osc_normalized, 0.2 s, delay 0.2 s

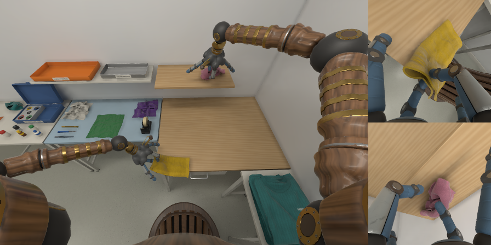R 915 -170 1226, 34 0 -94, 94 2 34, 43, tips 0 -32 178, 145 0 158, 0 31 179, -146 0 158. L 460 183 873, 1 -55 -84, 1 -84 55, 2, tips 0 11 174, 115 0 177, 0 -10 174, -116 0 177. Base. Head 0 52. Camera 113 2 1730, 61 0 -79, 0 -100 0

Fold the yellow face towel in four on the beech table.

[0.000, 0.000, 0.000, 0.000, 0.000, 0.000, 0.55, 0.000, 0.000, 0.000, 0.000, 0.000, 0.000, 0.000, 0.000, 0.000, 0.000, 0.000, 0.000, 0.000, -0.060, 0.053, 0.139, 0.007, 0.002, 1.00, 0.000, 0.000, 0.000, 0.000, 0.000, 0.000, 0.000, 0.000, 0.000, 0.000, 0.000, 0.000, 0.000, 0.000, 0.000, 0.000, 0.000]
